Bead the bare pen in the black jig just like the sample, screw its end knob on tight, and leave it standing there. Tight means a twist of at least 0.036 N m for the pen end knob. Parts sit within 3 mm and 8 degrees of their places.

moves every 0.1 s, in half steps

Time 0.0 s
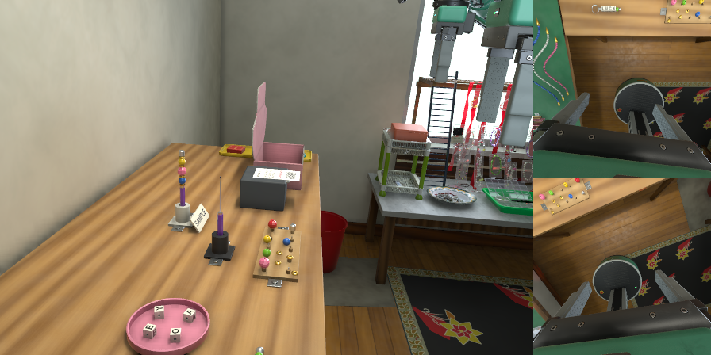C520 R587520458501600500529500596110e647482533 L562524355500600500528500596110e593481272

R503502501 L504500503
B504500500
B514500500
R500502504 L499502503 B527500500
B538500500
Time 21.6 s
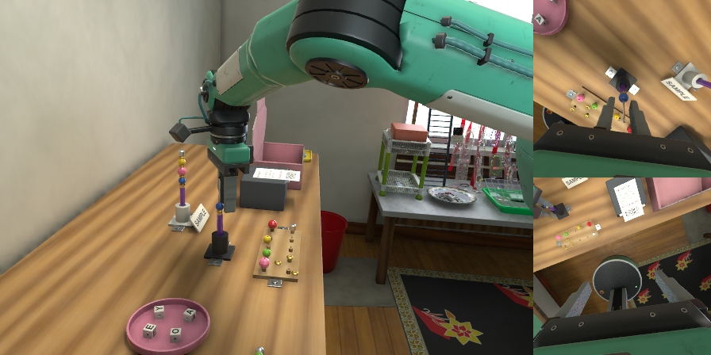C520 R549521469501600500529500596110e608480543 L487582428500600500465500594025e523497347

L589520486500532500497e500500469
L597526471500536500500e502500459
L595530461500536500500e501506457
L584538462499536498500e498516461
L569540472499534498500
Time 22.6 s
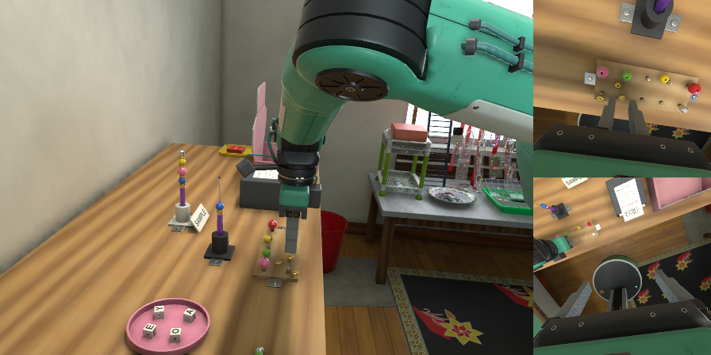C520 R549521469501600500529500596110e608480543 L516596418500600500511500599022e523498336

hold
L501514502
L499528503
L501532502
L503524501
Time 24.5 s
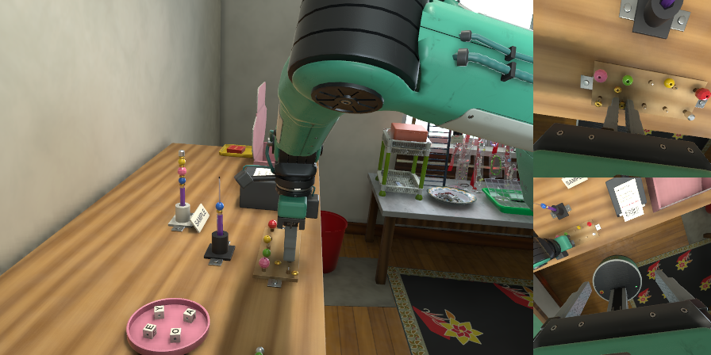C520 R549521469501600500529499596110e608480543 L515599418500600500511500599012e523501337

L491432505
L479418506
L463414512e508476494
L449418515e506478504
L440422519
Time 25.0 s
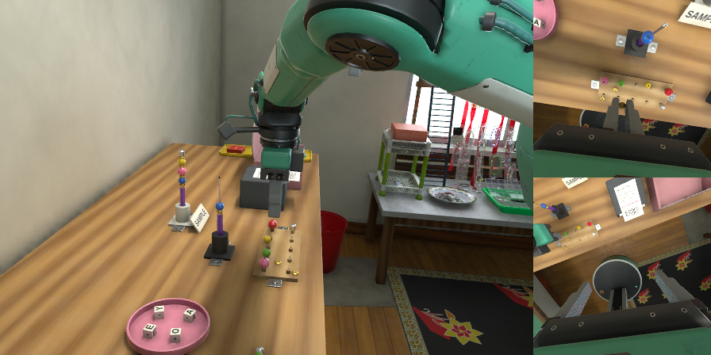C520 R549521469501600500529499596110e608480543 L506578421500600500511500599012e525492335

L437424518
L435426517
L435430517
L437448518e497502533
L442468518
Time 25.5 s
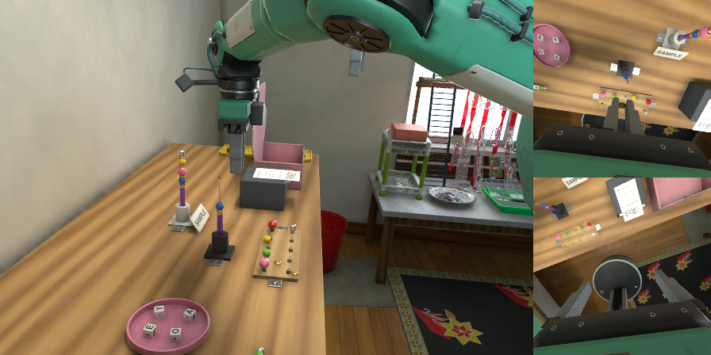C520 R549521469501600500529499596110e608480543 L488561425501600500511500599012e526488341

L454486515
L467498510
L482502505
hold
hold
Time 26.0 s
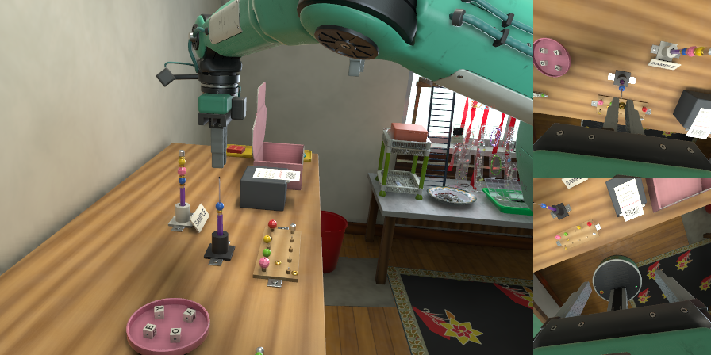C520 R549521469501600500529499596110e608480543 L482560427500600500511500599012e525490345

hold
hold
L503504501
L503508501
L503510501
L503510501
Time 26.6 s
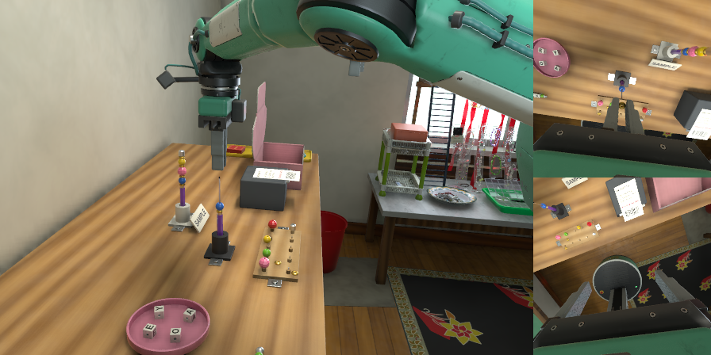C520 R549521469501600500529500596110e608480543 L481562427500600500511500599012e525491345

L504512500
L504512500
L503510501
L501508502
L504510503
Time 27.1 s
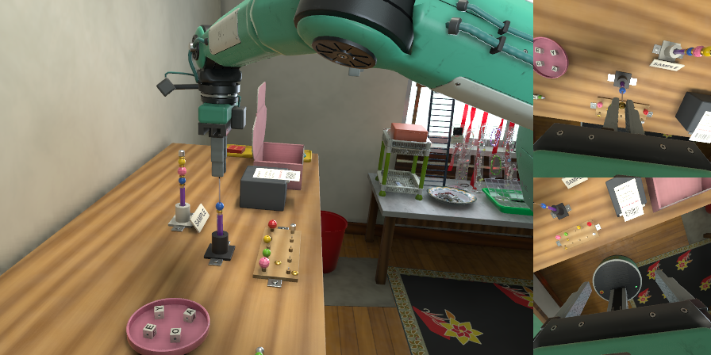C520 R549521469501600500529500596110e608480543 L481565426500600500511500599012e525492345

L504510503
L503510501
L503510501
hold
hold
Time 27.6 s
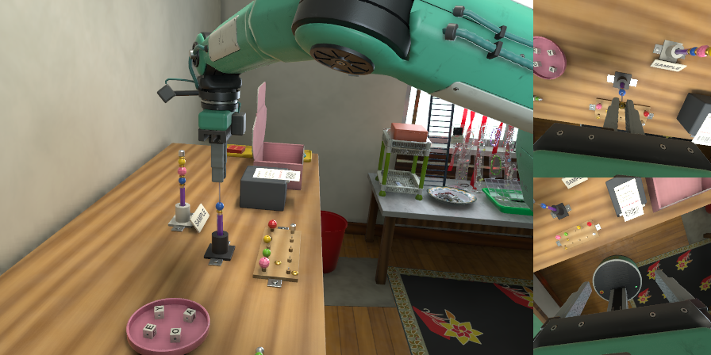C520 R549521469501600500529500596110e608480543 L482567426500600500511500599012e524494345

hold
L503514501e495516507
L503532501e493522508
L504544503
L504544503
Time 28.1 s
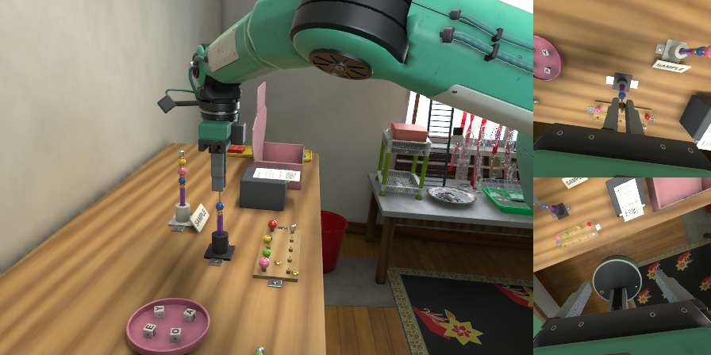C520 R549520469501600500529500596110e608480543 L482572426500600500511500599012e524495346

L505536502
L505526502
L503512501
hold
hold
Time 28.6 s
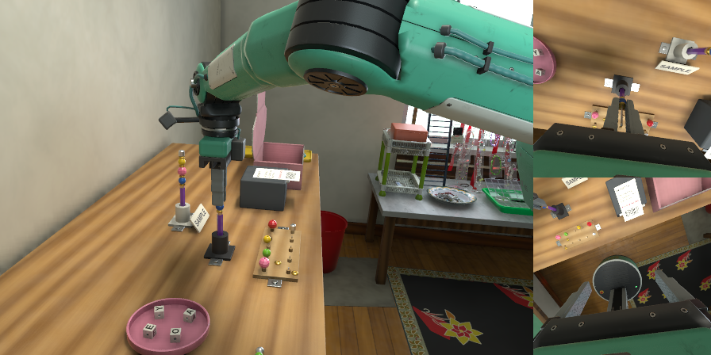C520 R549521469501600500529500596110e608480543 L482579427500600500511500599012e523499346

hold
L503500501500500500517
hold
hold
hold
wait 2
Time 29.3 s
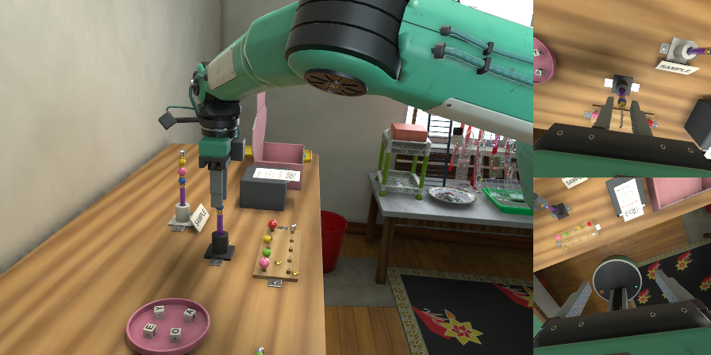C520 R549521469501600500529500596110e608480543 L482579427500600500511500599029e523499346

L524500499
L544502494e502496486
L560512477
L568524461
L565538447
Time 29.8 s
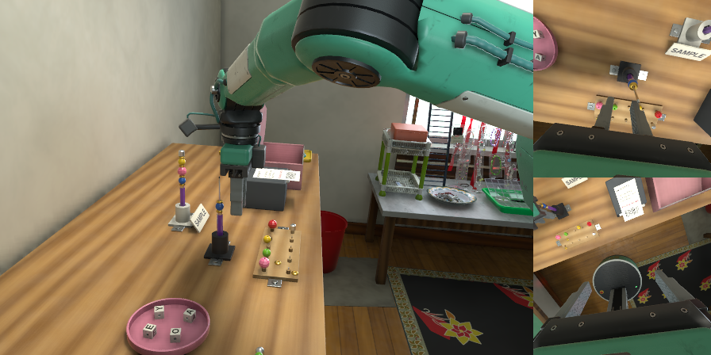C520 R549521470501600500529500596110e608480543 L493582422500600500511500599029e524496339

L558546442
L548548449e502518454
L537548461
L522540478
L512532489
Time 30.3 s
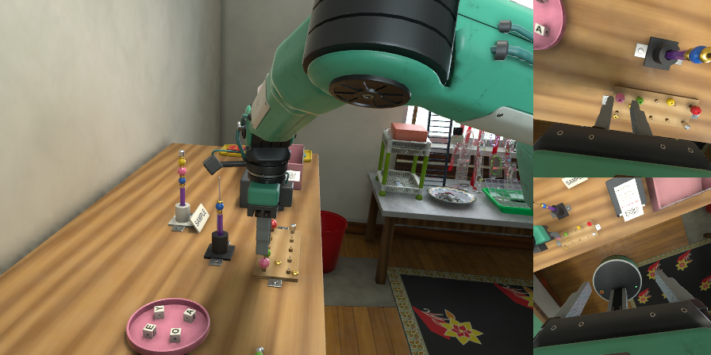C520 R549521469501600500529500596110e608480543 L503593410500600500511500599029e524499328

L505518497
L504506500
hold
hold
L501512502
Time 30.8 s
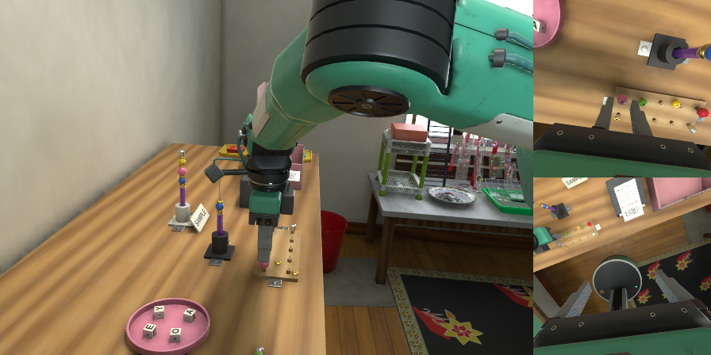C520 R549521469501600500529500596110e608480543 L504596409500600500511500599029e524500328

L501524502
L503528501
L503520501
L503512501
hold
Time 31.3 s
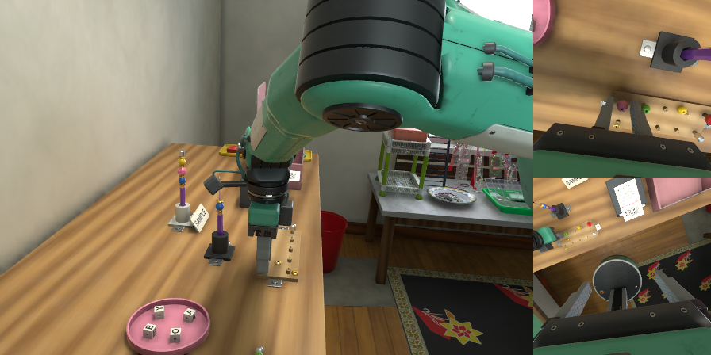C520 R549521469501600500529500596110e608480543 L504601409500600500511500599029e523503329

hold
hold
L503498501499500503483
hold
L504500503500500500500
hold
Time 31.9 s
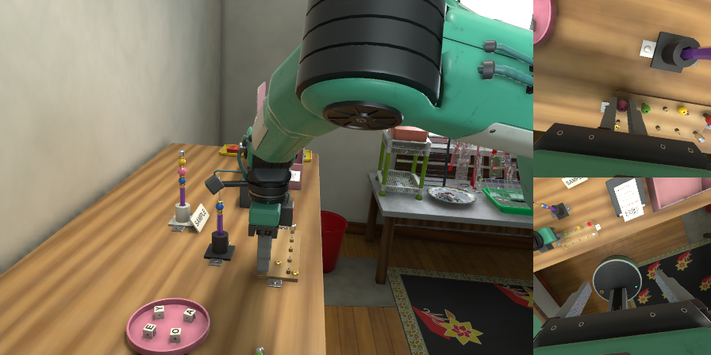C520 R549521469501600500529500596110e608480543 L504601409499600500511500599018e523503329

L503500501
hold
hold
hold
L503476501
L501450502e506480495
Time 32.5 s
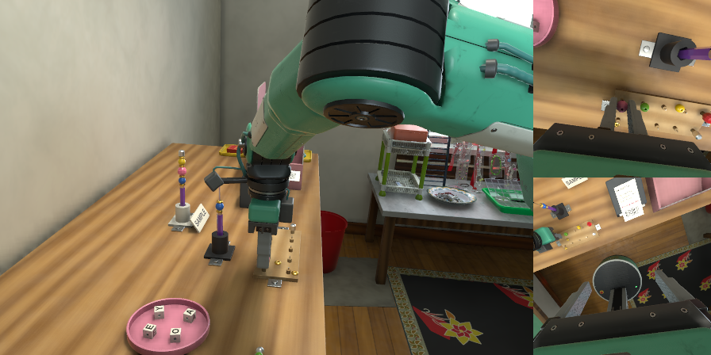C520 R549521469501600500529500596110e608480543 L503598409500600500511500599018e523502328

L494422510500502500500
L484406517500504500500
L471400526500504500500
L459404534498504501500e503476528
L455408540498504501500e500478540
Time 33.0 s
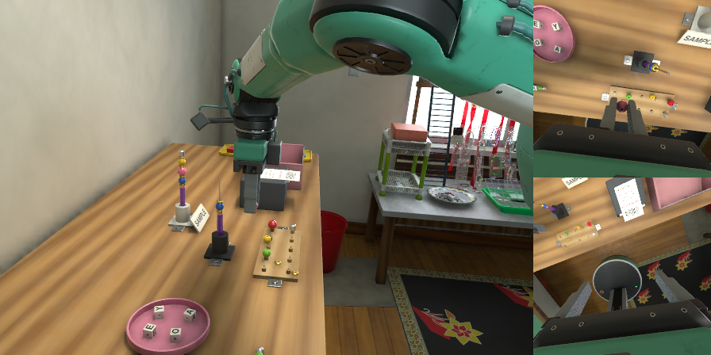C520 R549521469501600500529499596110e608480543 L496573415500600500514500599018e526492330

L454410541500504500500e499484543
L452428542500504500500e496496549
L450450543500504500500e492506555
L458476537501504502500
L469492527
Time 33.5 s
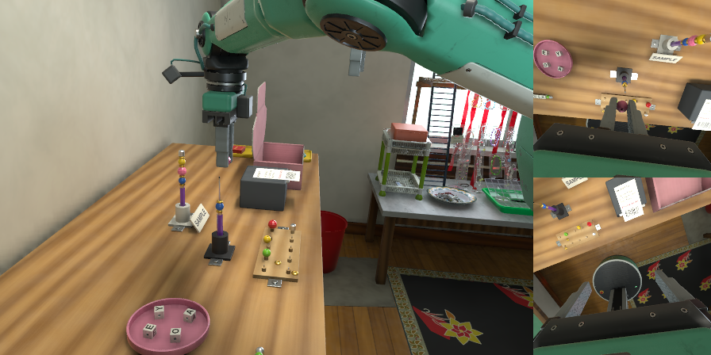C520 R549521470501600500529500596110e608480543 L483559426500600500518500598018e526488343

L485502514
R504500500
hold
hold
hold
L503504501
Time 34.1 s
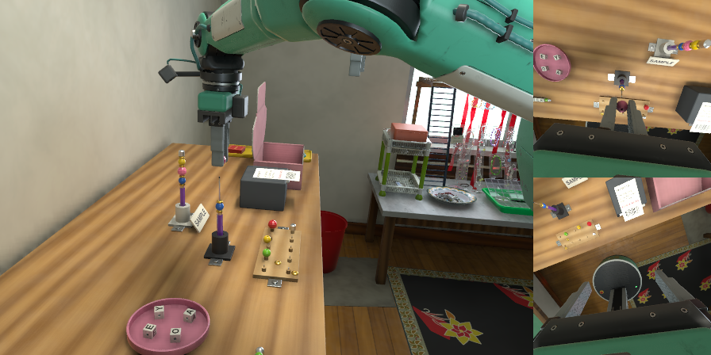C520 R549521469501600500529499596110e608480543 L482559427499600500518500598018e526489345

L502508499
L502510499
L503510501
L504510503
L504510503
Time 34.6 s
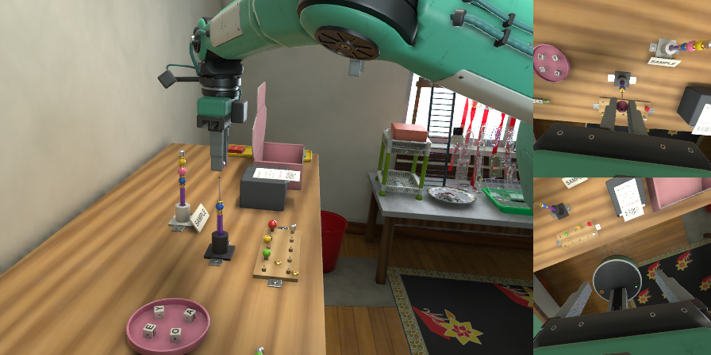C520 R549521469501600500529500596110e608480543 L482562426499600500518500598018e525490345

L503510501
L503510501
L503510501
L503510501
L503510501
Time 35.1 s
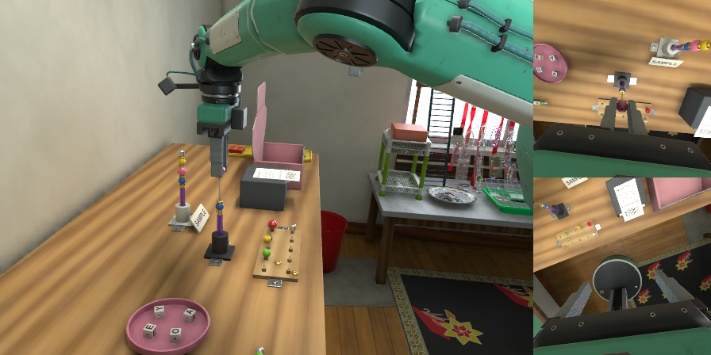C520 R549521469501600500529500596110e608480543 L482564426500600500518500598018e525492345

L503510501
hold
hold
hold
L504514503
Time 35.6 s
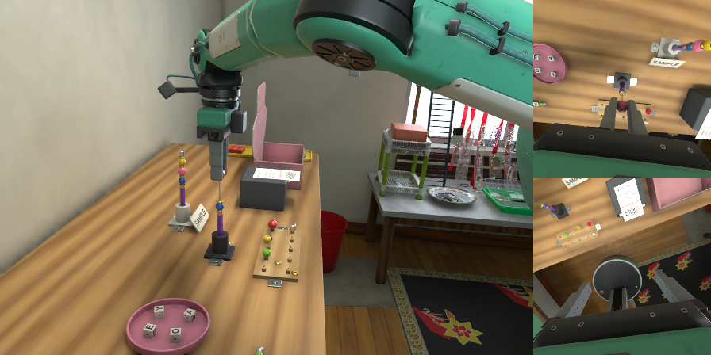C520 R549521469501600500529500596110e608480543 L481566426499600500518500598018e524493345

L504528503
L504540503e492526511
L504540503
L505532502
L504522500
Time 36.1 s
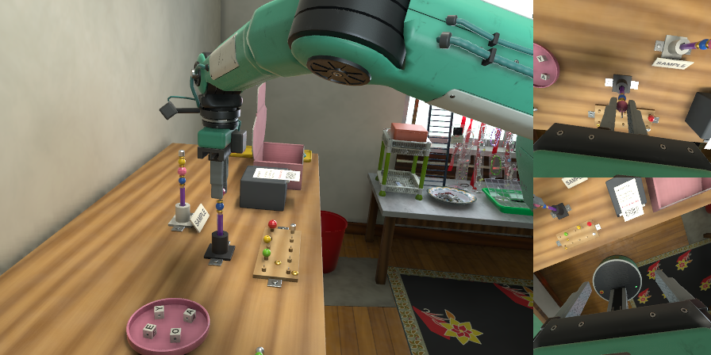C520 R549521469501600500529500596110e608480543 L482575427499600500518500598018e523496346

hold
L503504501
hold
hold
L503498501500500500510
hold
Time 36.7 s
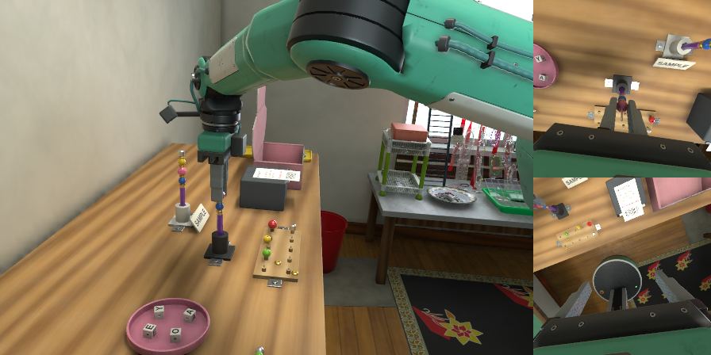C520 R549521469501600500529500596110e608480543 L482576427500600500518500598024e523497346

hold
hold
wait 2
L523500497
L546502493498502501500
L566510480e503496470
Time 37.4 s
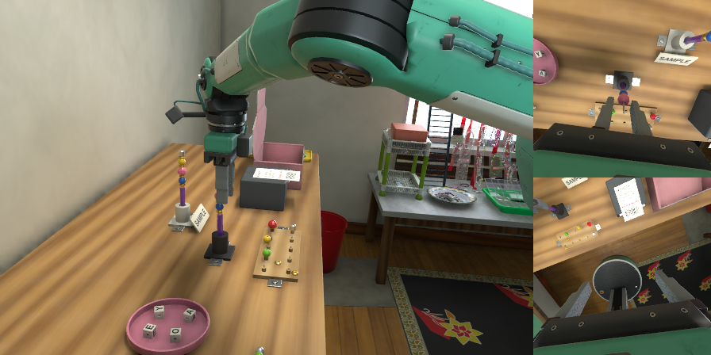C520 R549521469501600500529500596110e608480543 L486577426499600500518500598028e523496343

L580522468500504500495e503498458
L584530458499504498500e503504449
L583538451499504498500e502512447
L581540452e503514449
L579540453499504498500e503516453
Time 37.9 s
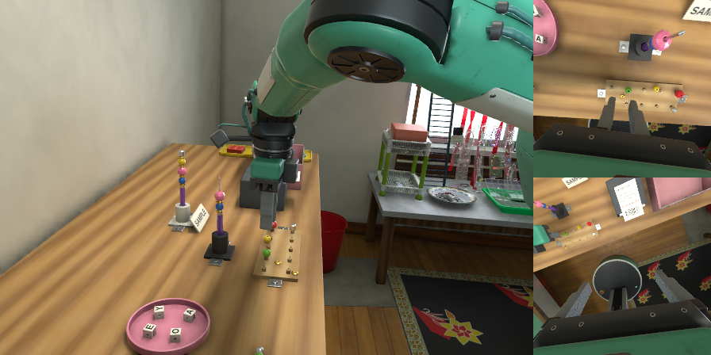C520 R549521469501600500529500596110e608480543 L507585414499600500521500598023e525494331

L568540461499504498500e502518463
L552542469500504500500e499522471
L531540482e495526487
L516532492499502498500
L508518498
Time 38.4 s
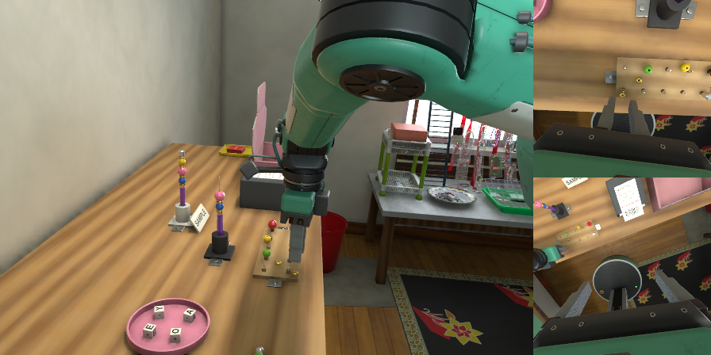C520 R549521469501600500529500596110e608480543 L518595407500600500524500597023e526497325

L505506502
hold
hold
L501518502
L499536503
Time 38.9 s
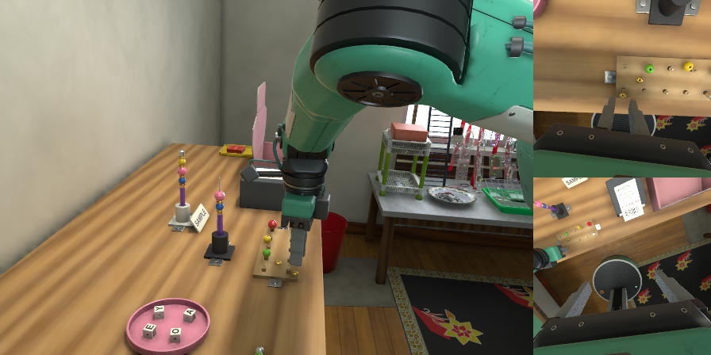C520 R549521469501600500529500596110e608480543 L518596407500600500525500597023e525498326

L501538502
L503530501
L503516501501500502500
hold
hold
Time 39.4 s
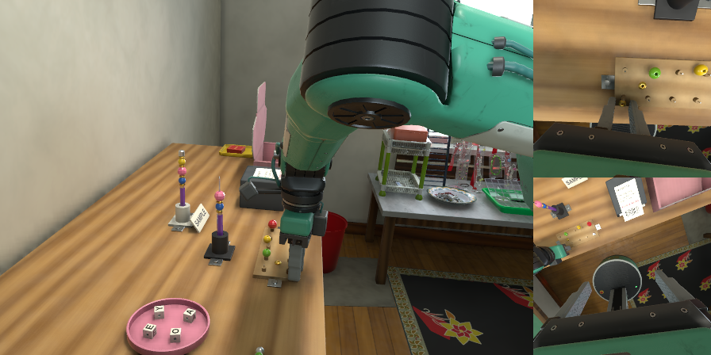C520 R549521469501600500529500596110e608480543 L518603407500600500525500597023e524502327

L503500501500500500485
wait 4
L503500501500500500496
hold
hold
L502478504e503492496
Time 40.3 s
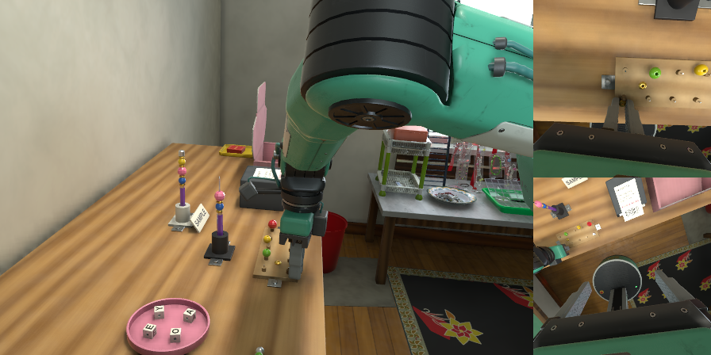C520 R549521469501600500529500596110e608480543 L518603407500600500525500597012e524502327

L500452504498498501500
L491426509498490501500
L476414514500482500500
L457412526500476500500e507472505
L443418533500472500500e504474521
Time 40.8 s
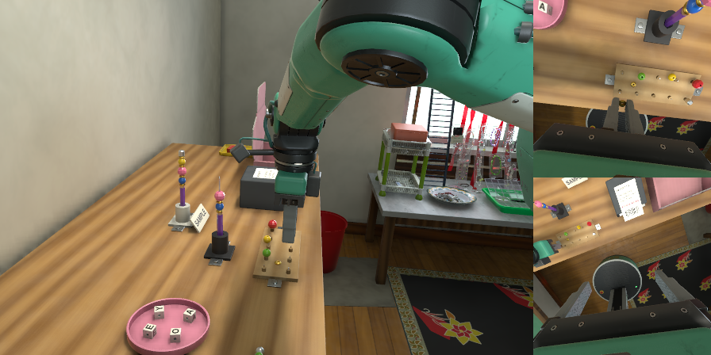C520 R549520469501600500529499596110e608480543 L512585410500600500513500599012e527493326

L437422539500470500500
L435422540500470500500
L435424540500470500500
L435428540501470502500e498490548
L436446537499470503500e496496554
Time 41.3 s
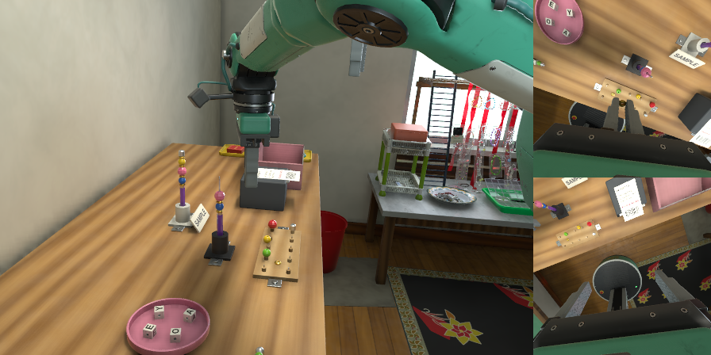C520 R549521469501600500529499596110e608480543 L494565420501600500485500599012e527486336

L439464535498472501500e492508555
L452484529500480500500
L466496522501488502500
L485502510
L497500504
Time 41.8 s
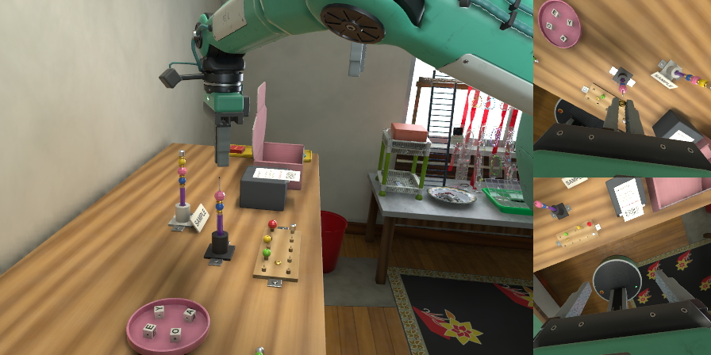C520 R549521469501600500529499596110e608480543 L483560427500600500470500595012e527487346

hold
hold
hold
L503504501
L501508502
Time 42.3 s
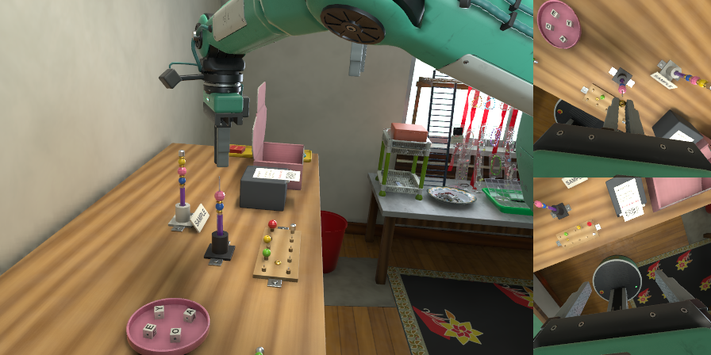C520 R549521469501600500529500596110e608480543 L482560427500600500470500595012e527487346

L501512502
L503512501
L503512501
L503510501
L504510503
